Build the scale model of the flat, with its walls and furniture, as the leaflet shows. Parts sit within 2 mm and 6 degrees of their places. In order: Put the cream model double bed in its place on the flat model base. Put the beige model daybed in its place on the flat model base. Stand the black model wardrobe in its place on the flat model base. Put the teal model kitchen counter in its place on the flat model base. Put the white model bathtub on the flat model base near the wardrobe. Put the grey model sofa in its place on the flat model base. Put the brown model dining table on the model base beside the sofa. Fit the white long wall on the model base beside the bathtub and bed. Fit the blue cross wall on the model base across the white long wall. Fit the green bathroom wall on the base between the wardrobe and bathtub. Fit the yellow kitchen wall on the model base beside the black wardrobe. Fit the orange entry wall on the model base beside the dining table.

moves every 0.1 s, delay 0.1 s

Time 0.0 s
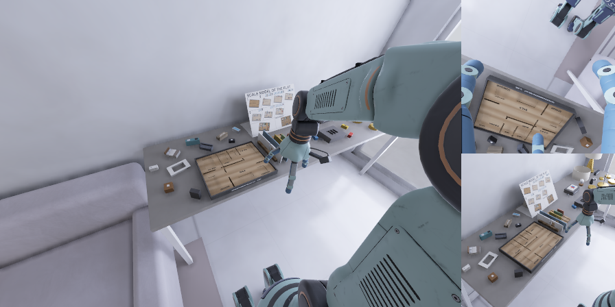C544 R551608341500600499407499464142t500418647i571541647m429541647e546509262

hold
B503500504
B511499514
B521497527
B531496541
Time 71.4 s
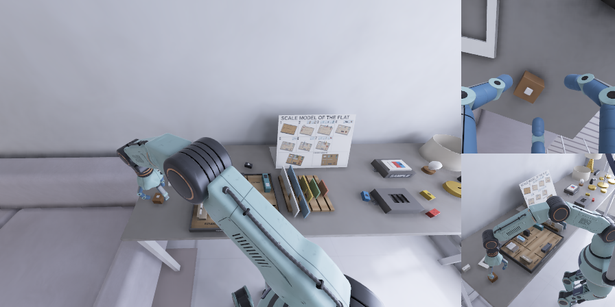C544 R418654345501600500494500400075t500455647i539523646m461523647e486558299

R491515503
R497508501
R500502501500500501500
hold
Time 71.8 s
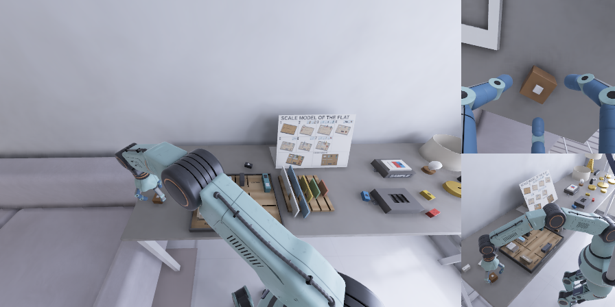C544 R414659346501600500494500400075t500455647i539523646m461523647e482567301

hold
R500507499500501501500t500505500i496498500m504498500
R500515499500502501500
R500518499t500505500i496498500m504498500
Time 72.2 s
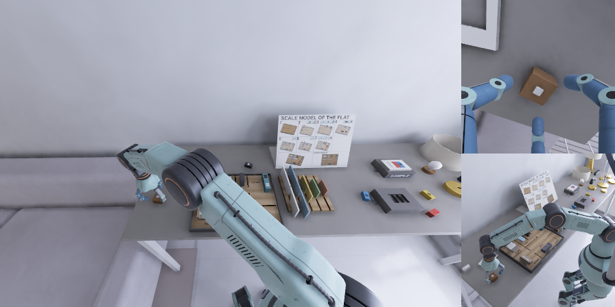C544 R414661346500600500493500400071t500457647i538522646m462522647e482566301

R500515500t500505500i496498500m504497500
R500508500t500506500i496498500m504497500
Rt500506500i496497500m504497500
Rt500506500i496497500m504498500
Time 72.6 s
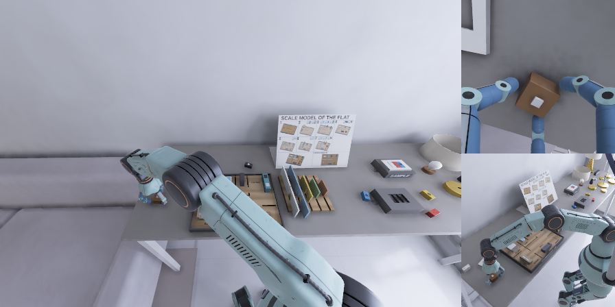C544 R414667346499600500492500400059t500464647i533520646m467519647e481569302

Rt500506500i496497500m505498500
Rt500506500i496498500m505498500
Rt500506500i496498500m504498500
Rt500506500i496498500m504497500
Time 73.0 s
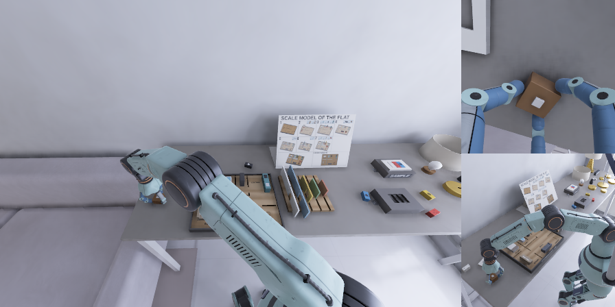C544 R414667346499600500492500400047t500472647i529516646m472517647e481569302

Rt500502500i499499500m501499500
Rt500503498i494497498m506497498
Rt500506497i490495496m511495496
Rt500508497i488494496m512494496
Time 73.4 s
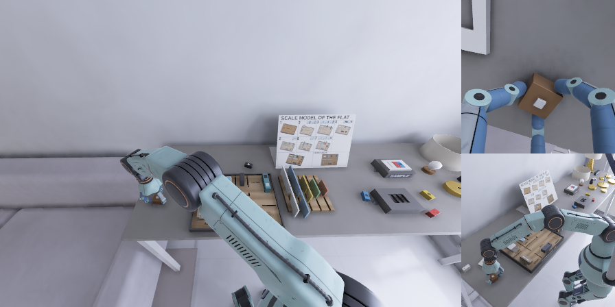C544 R414667346499600500492500400043t500475646i528516646m473515647e481569302

hold
R500498500m511495496
R501490500500501500500t500506498
R503480500500503500500i490495497
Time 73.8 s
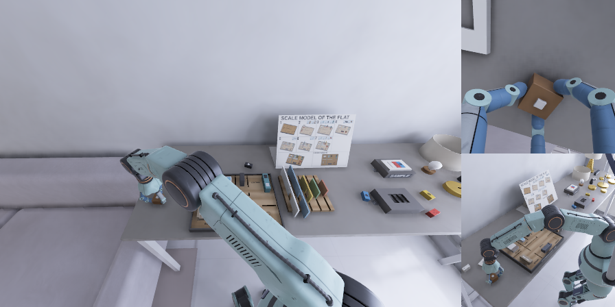C544 R414666346499600500492500400041t500476646i527515646m474515646e481569302

R511471498500507500500t500505498i490496497
R521466496500512500500
R534469494499515500500m510496497
R544477492499515500500
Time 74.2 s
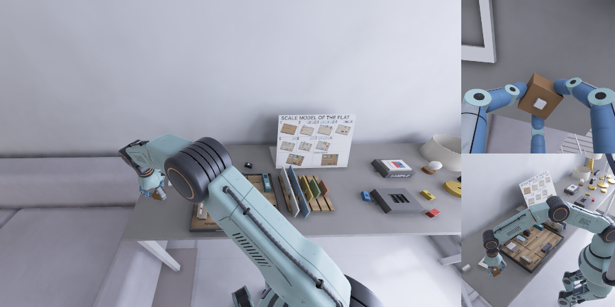C544 R421653345499600501479500402041t500475646i527515646m474515646e486558300

R550484491500516499500
R551491490500516499500m510497497
R552496490499516500500
R553499491499516500500
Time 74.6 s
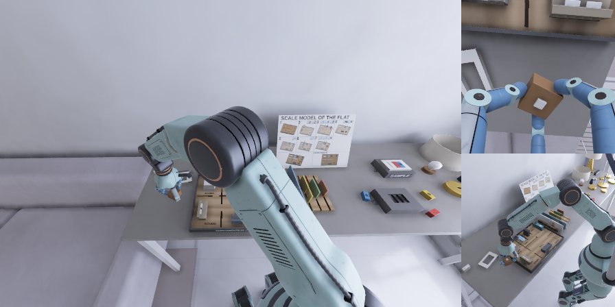C544 R443647341499600501456500410041t500476646i527515646m474515646e500539296

R553500491499516499500
R551500491499516499500
R551500490500516499500
R551500490500516499500
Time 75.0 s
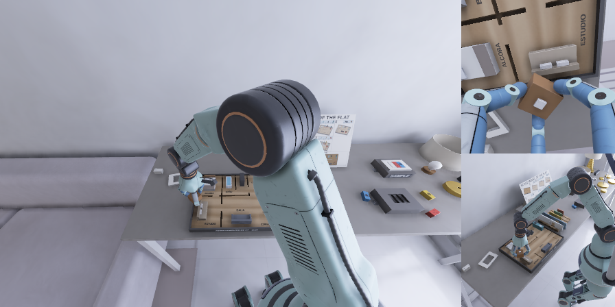C544 R466647337499600500435499424041t500476646i527515646m474515646e513528293

R552500491500516499500
R553500491499516499500i489497497m511497497
R553500491499516500500
R551500491500516500500
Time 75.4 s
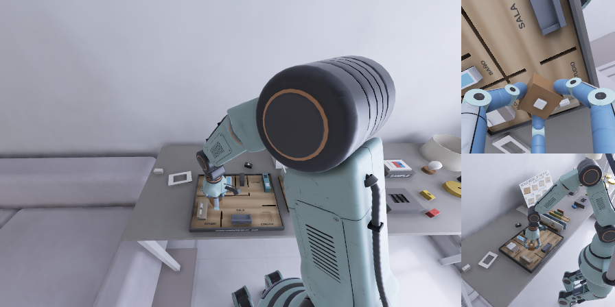C544 R489647333499600500418499442041t500476646i527515646m474516646e525521288

R552500490500516499500
R552500491500516499500
R552501491500516499500
R552503491499516499500
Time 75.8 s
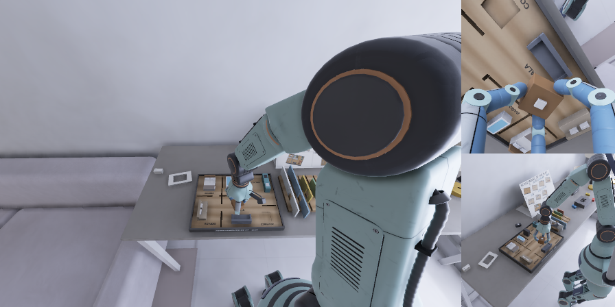C544 R512647329499600501407499464041t500476646i527516646m474516646e535515282

R552506491499516499500
R549510492500516499500
R541517493500514499500
R532523494500512499500t500504499m511496496
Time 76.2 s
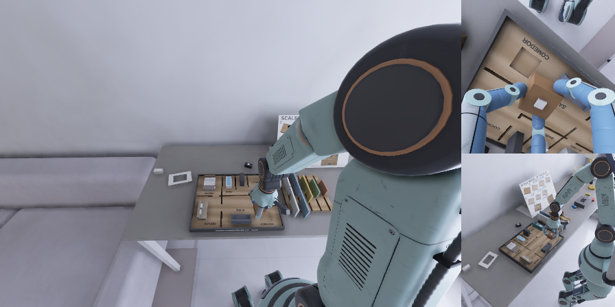C544 R534651326499600501401499488041t500476646i527516646m474516646e542514280

R518522498500508499500
R507518499
R501510500
hold
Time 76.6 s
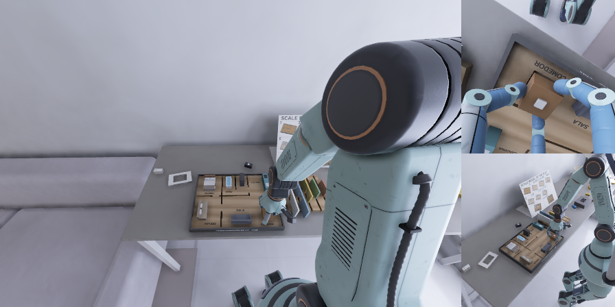C544 R541659324499600500400499498042t500476646i527516646m474516646e543517288

R500500500
hold
hold
R500503501501500499500
R499505501502500497500
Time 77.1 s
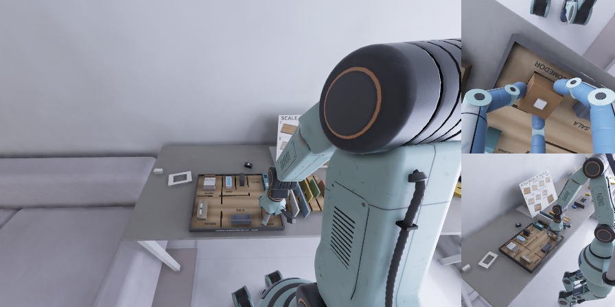C544 R541660324500600500400500497042t500476646i527516646m474516646e543517289

R499505501502500498500t500503499i488498497m511497497
R499504500
R499502499
R498501498
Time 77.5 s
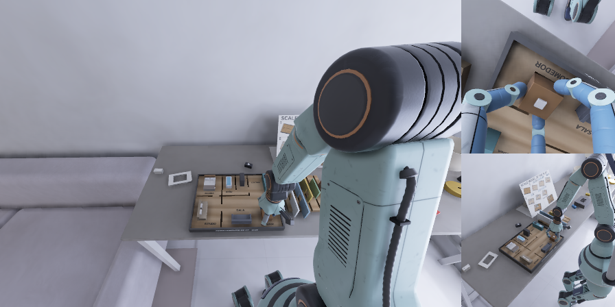C544 R541662325502600503400502497042t500476646i527516646m474516646e542518290

R499501499
R500502500i488497496
R501503501498500502500i489497496
R502502502496500504500
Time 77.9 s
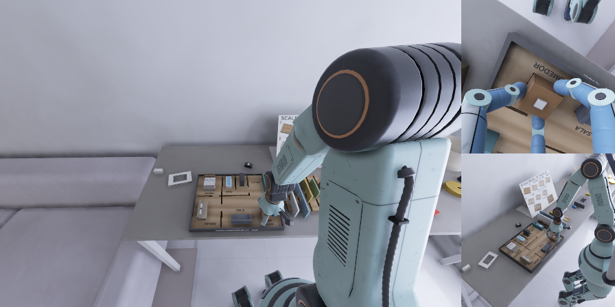C544 R540662324502600503400502497042t500475646i527516646m474515646e541518291

hold
Rm512497496
Ri489497497
hold
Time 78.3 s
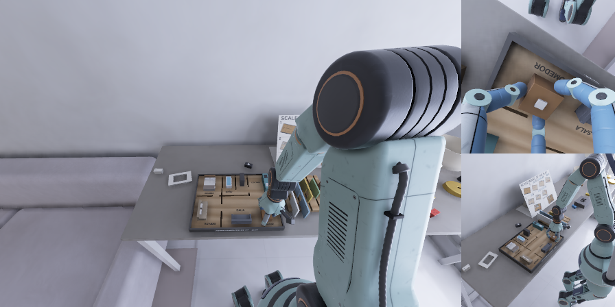C544 R541663325498600499400498497042t500476646i527516646m474516646e543519292

Rt500502500i491498498m508498498
Rt500501500i497499500m503499500
Rt500499500i501500500m499500500
R500500500t500497500i503501500m497502500
Rt500495500i504503500m496503500
R500497500t500490500i506504500m494504500
R500494500i503502500m497501500
R500491500t500494500i499499500m499500500
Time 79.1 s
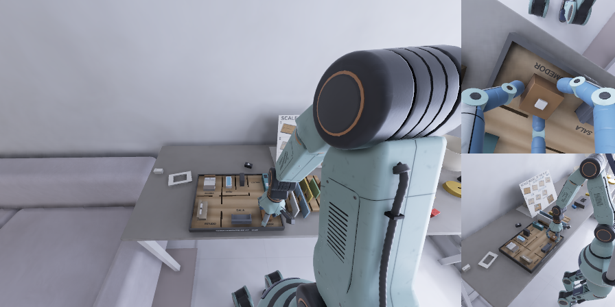C544 R541662325499600499400498497053t500470646i532519646m469519647e543519292

R500491500
R500494500
hold
hold
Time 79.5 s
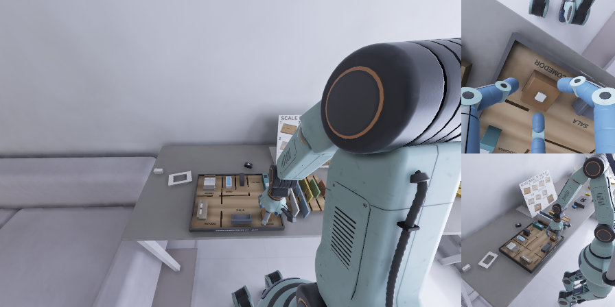C544 R541659325499600499400498497057t500464646i531518646m468519647e543517288

hold
R500492501t500511500i490494500m510494500
R502482502t500512500
R509476509t500512500i490494500m510494500
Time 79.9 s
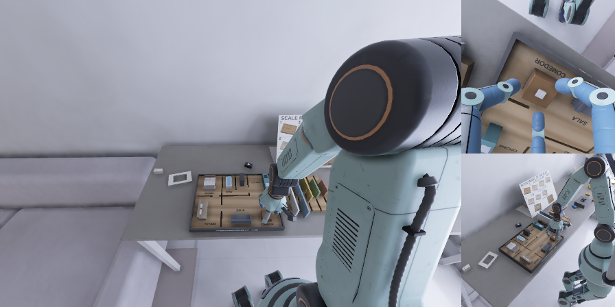C544 R541656325498600499400498497046t500470647i527515647m473516647e543516287

R516476518t500502499i498499499m502498499
R523481528t500505498i493496497m507496497
R528488534t500501500i499499500m501499500
R531495537500500499500t500504500i495497499m504497499
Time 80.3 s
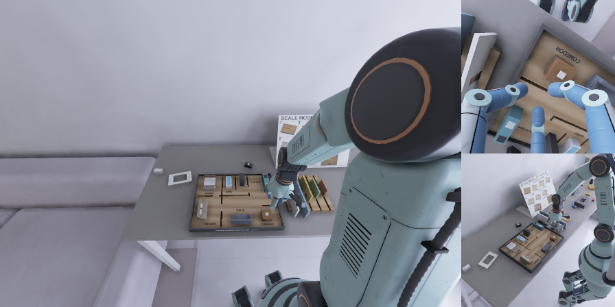C544 R548647334498600499400498497028t500478645i519511645m481511645e546514282

R532498537t500505499i493496498m507496498
R531500536t500501501i499500501m501499501
R530502536501501499500t500501500i500500501m501500500
R527504533t500497501i503502502m497502502
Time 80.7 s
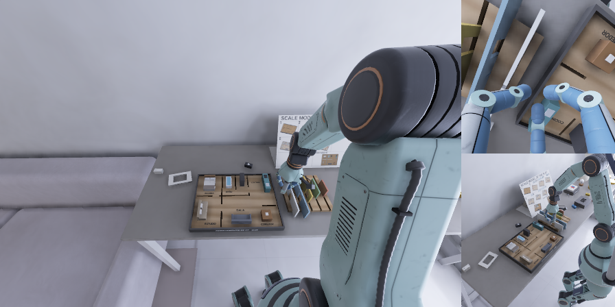C544 R562646351498600499400498498021t500481646i515509645m484509645e550519292

R523505527t500499501m499501501
R515508518
R507510509500500499500
R502507504
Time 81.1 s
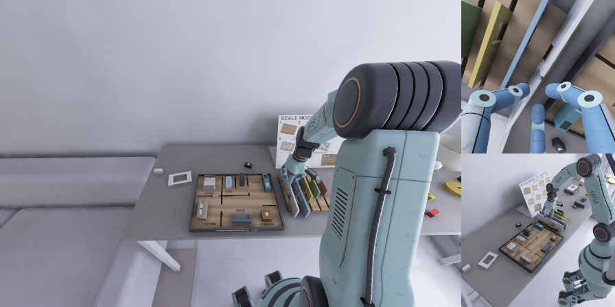C544 R570649361499600499400499498025t500479647i517510646m482510646e555524301

R500502501
hold
R500500499
R500501500
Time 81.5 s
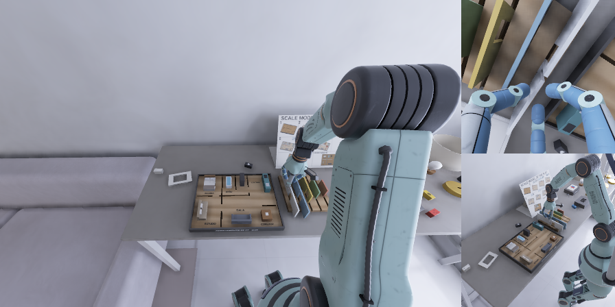C544 R571650361500600499400500498025t500480647i517510646m483510646e555525303

R499507500501500500500
R498513500501499499500
R499513499501499499500
R501511500
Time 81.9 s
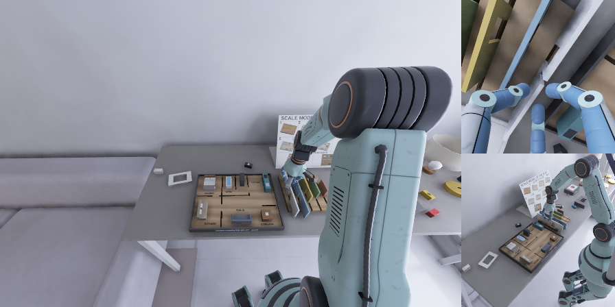C544 R570654361500600500400500497025t500480647i517510646m483510646e555526304

R501507500
hold
hold
hold
Rt500506500i496498500m504498500
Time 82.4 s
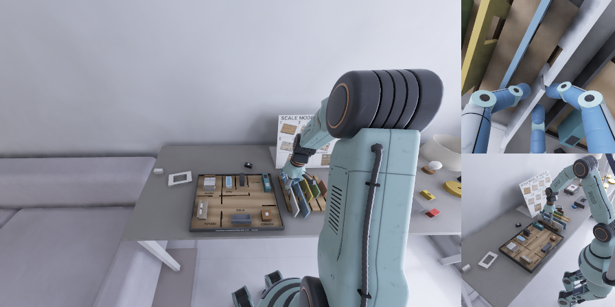C544 R571656361500600501400500497025t500480647i517510646m483510646e555528306

hold
Rt500506500i496498500m504498500
Rt500506500i496497500m504497500
Rt500506500i496497500m504497500
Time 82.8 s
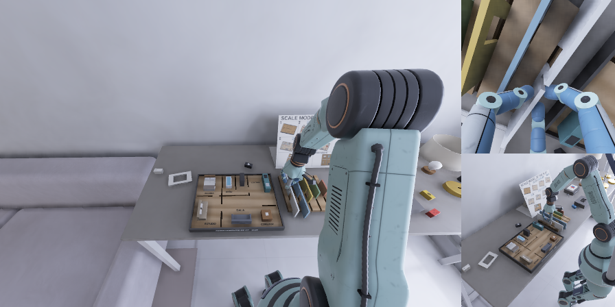C544 R571656361500600501400500497015t500486647i513508647m486508646e555528306

Rt500502499i496497500m504497500
Rt500500499i495497500m499500500
Ri494496499m499500499
Ri494496499
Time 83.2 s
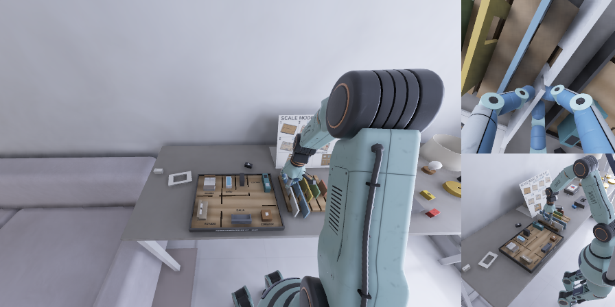C544 R571656361500600501400500497010t500487647i510506648m488507647e555528306

Rt500503499i497498498m502499499
Rt500508496i493495495m508495496
Rt500513494i488491491m514492493
Rt500515492i486489489m515491491
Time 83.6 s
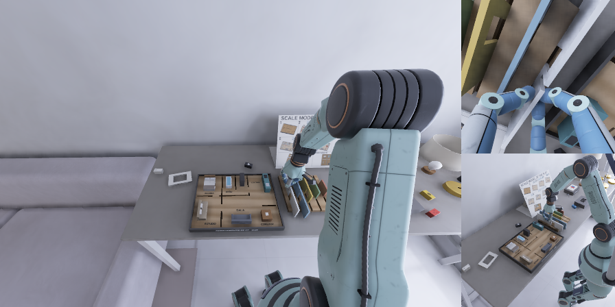C544 R571656361500600501400500497005t500488647i506506646m491506645e555528306

Ri487489491m511492493
Ri488489491
hold
Rm509492494
hold
Ri489488491m509491494
R500495500
R500486500
R497476500500504500500
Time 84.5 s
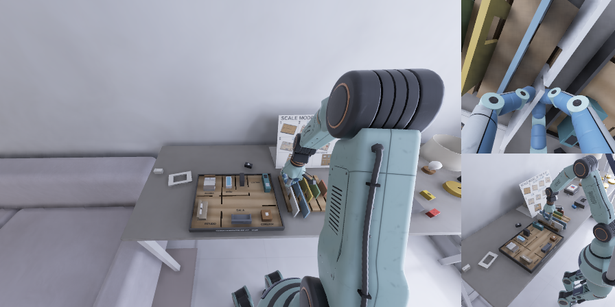C544 R571656361500600501400501497002t500488647i505505646m493505645e555527305

R492467499500511500500
R481464497500518500500t500513493i486490490m512492492
R467467496500524500500
R456475495500527500500
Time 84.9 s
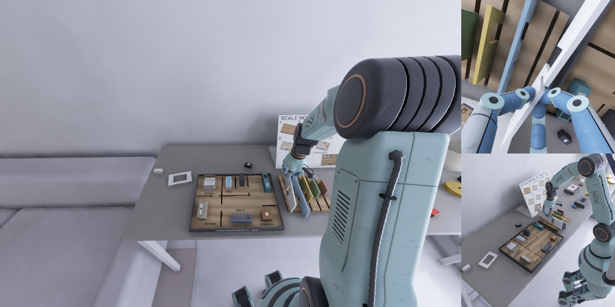C544 R566643361501600501401501513002t500488647i505505646m493505645e552521297

R449483494500528500500
R446491493499528501500
R446497493499528501500
R446499494500529501500
